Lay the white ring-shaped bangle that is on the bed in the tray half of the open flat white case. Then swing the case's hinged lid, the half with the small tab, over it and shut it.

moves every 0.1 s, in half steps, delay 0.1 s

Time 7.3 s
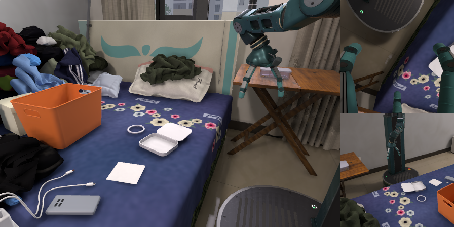C523 R581550428500600500409500540148t500416653i573542653m427542653e587480374

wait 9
R494498501500496500500
R467488510500478500500t500506500i495497500m505497500
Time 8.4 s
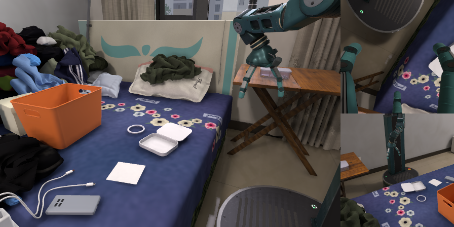C523 R580550428500600500408500540148t500416653i573542653m427542653e587480374

R436476520500456500500t500512500i490494500m510494500
R414470525500444500500i490494500m510494500
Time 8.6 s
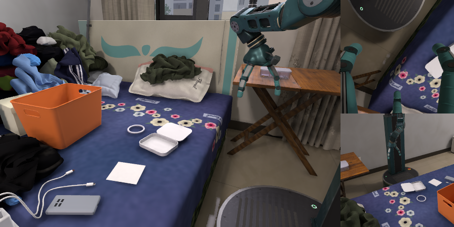C523 R574548429500600500403500526140t500422653i568539653m432539653e585479375

R409470528500440500500t500509500i491495500m509495500
R411470527500438500500t500506500i491495500m509495500
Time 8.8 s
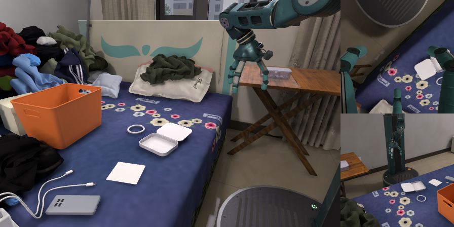C523 R565545432500600500400500504127t500428653i562536653m438536653e582479378

R410468525500438502500t500505500i491495500m509495500
R410468525500440502500t500505500i491495500m509495500
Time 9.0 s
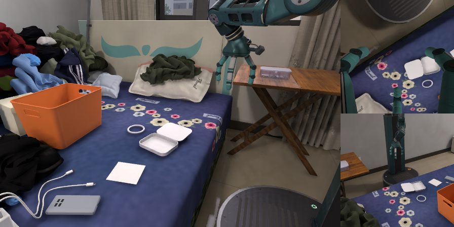C523 R555541435500600500402500482116t500432653i556533653m444533653e578478380

R411468527500440500500t500507500i491495500m509495500
R409468528500440500500t500508500i490495500m510495500
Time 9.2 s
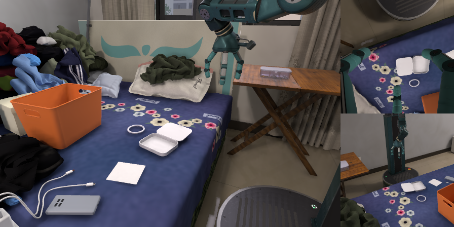C523 R546538438501600500408500461106t500435653i552530653m448530653e574477383

R408468526500440502500t500508500i490494500m510494500
R410470525500440502500t500508500i490494500m510494500
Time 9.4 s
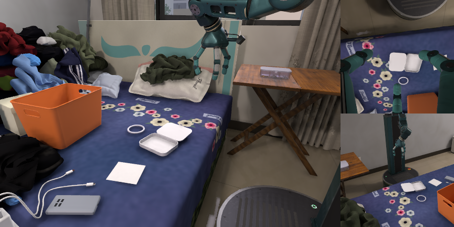C523 R536535441500600500419500442094t500440653i546526653m454526653e569475385

R411468527500438502500t500508500i490494496m510494496
R411468527500438500500t500508500i490494491m510494491
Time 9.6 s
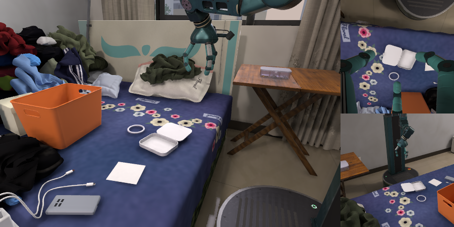C523 R527531443500600500434500425081t500445653i540523652m460523652e565473387

R411468527500440500500t500508500i490494487m510494487
R410470525500440502500t500511496i490494487m510494487
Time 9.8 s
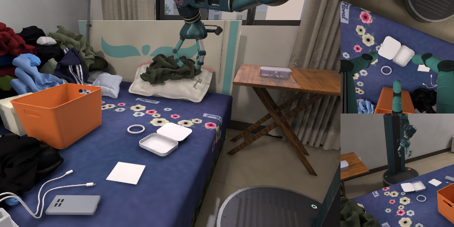C523 R517528446501600500452500412067t500450653i533519645m467519645e560471390

R410468525500440502500t500512491i491495491m509495491
R410468525500440502500t500512488i491495496m509495496
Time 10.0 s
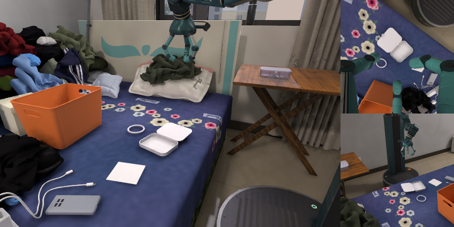C523 R508525449501600500472500404053t500458649i527515638m473515638e555468392

R411468527500440502500t500512487i492495499m508495499
R411468527500438502500t500511492i495497500m505497500
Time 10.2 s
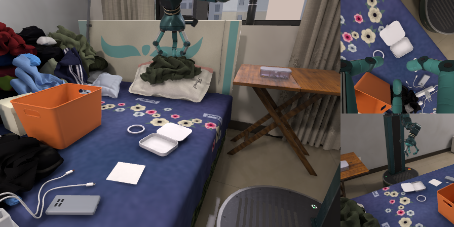C523 R499522452501600500494500400041t500465641i522513637m478513637e550465395

R408468526500438502500t500508496i497498500m503498500
R410468525500440502500t500506499
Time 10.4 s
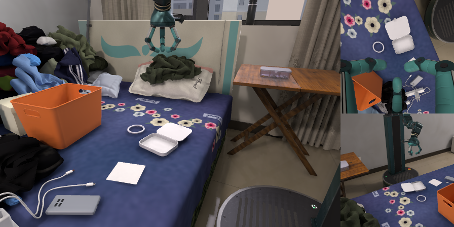C523 R489518454501600500517499401033t500472637i520511637m480511637e545460398

R411468527500440502500t500505499
R417470527500442502500t500505500
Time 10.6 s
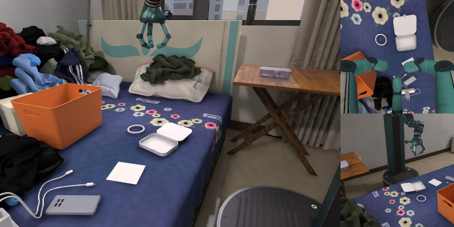C523 R479515457501600500538499407030t500475637i519511637m481511637e539453402

R424474524500450502500
R455484514500470502500t500502500
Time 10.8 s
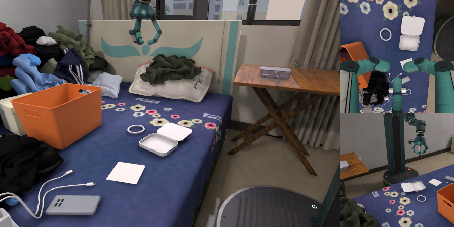C523 R471512460500600500555500416028t500477637i519511637m481511637e534445407

R485492506500488502500
hold
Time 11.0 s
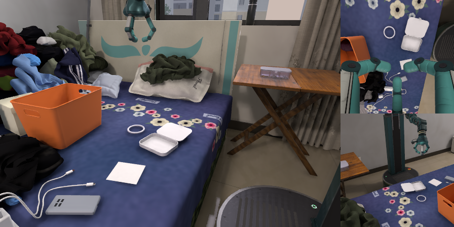C523 R469511460500600500559500419027t500478637i519511637m481511637e532442408

R502500500
hold
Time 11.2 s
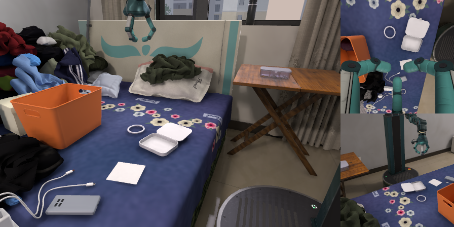C523 R469511460500600500559500419027t500478637i519511637m481511637e532442408

hold
hold
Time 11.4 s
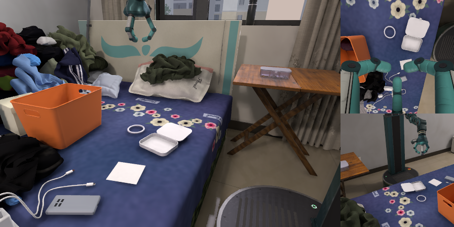C523 R469511460500600500559500419027t500478637i519511637m481511637e532442408

R500498500e500508500
Re502520498
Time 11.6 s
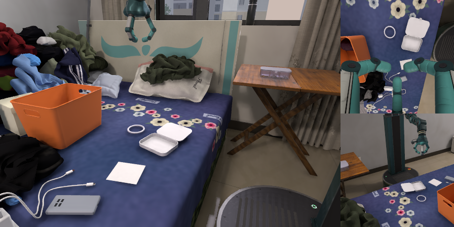C523 R469511460500600500559500419027t500478637i519511637m481511637e533443408

Re502530498
Re502536498
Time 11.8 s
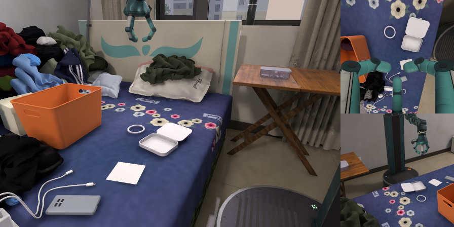C523 R469511460499600500559500419027t500478637i519511637m481511637e533446407

Re500540498
Re500542500
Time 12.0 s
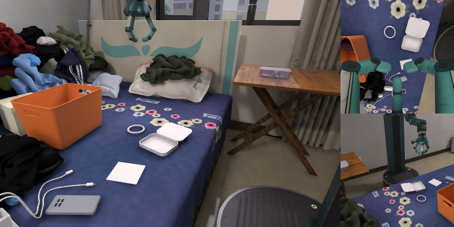C523 R469511460499600500559500419027t500478637i519511637m481511637e533450407

Re498540500
Re498538500
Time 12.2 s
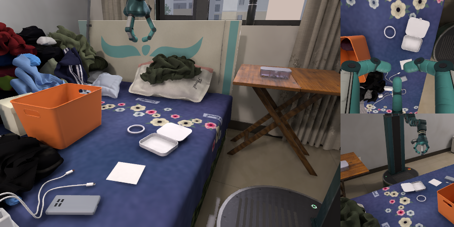C523 R469511460499600500559500419027t500478637i519511637m481511637e533455407

Re496534501
Re496528502
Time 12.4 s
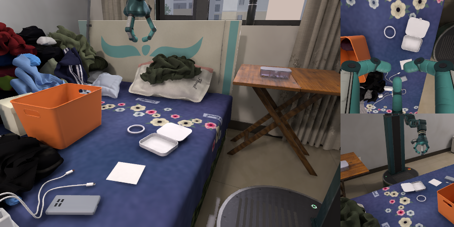C523 R469511460500600500559500419027t500478637i519511637m481511637e533459407

R500500500e496522502
Re496516501
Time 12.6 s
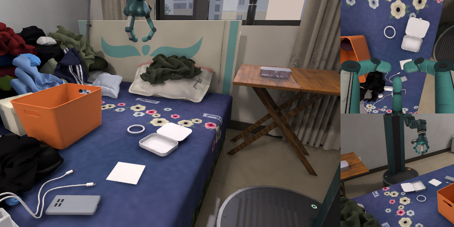C523 R469511460499600500559500419027t500478637i519511637m481511637e533461407

R500502500
hold
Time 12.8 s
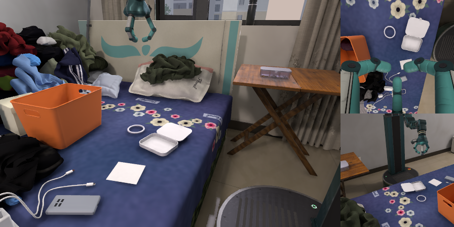C523 R469511460500600500559500419027t500478637i519511637m481511637e533462407

hold
R500500500
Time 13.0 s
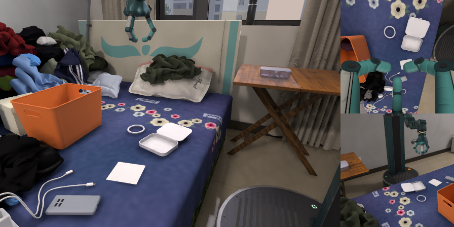C523 R469511460500600500559500419027t500478637i519511637m481511637e533462407

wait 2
R484504516
R471508528502500498500
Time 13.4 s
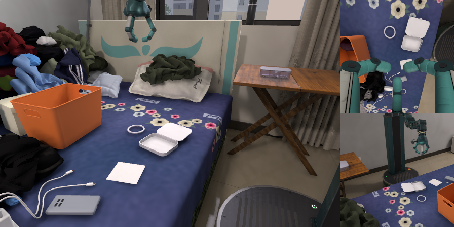C523 R469511460500600500559500419027t500478636i519511637m481511637e532460408

R477506523
hold
